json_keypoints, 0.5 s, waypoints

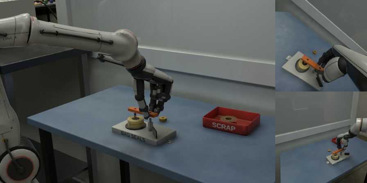R 523 -78 93, 0 0 -100, 100 7 0, 16, tips 22 49 176, 33 86 178, 10 86 178, -14 60 80, -31 59 72. Base. Camera -379 -959 569, 66 69 -30, 71 -70 -5
{"arm": {"points": [522.0, -77.2, 212.5, 504.7, -78.9, 92.5, 540.3, -76.5, 92.6], "thumb": [21.9, 49.1, 176.4], "index": [33.4, 86.4, 177.6], "middle": [9.7, 85.8, 177.6], "ring": [-14.1, 60.0, 79.7], "little": [-31.0, 59.0, 72.4]}, "base": [0.0, 0.0, 0.000]}

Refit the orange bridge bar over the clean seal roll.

{"arm": {"points": [522.9, -76.8, 200.5, 512.9, -78.1, 80.5, 533.7, -76.4, 80.5], "thumb": [25.2, 82.1, 163.2], "index": [30.9, 70.5, 171.8], "middle": [8.2, 68.1, 169.8], "ring": [-14.5, 59.6, 79.8], "little": [-30.1, 58.6, 73.2]}, "base": [0.3, 0.0, 0.000]}
